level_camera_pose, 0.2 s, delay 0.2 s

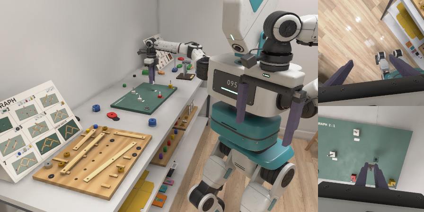R -57 566 1595, 0 100 -1, 42 1 91, 21. L 265 334 556, 0 100 0, -57 0 82, 128. Base. Camera 1442, -1 43 90, 100 2 0
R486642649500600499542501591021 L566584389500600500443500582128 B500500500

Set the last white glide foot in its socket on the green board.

R487646654500600500542500591000
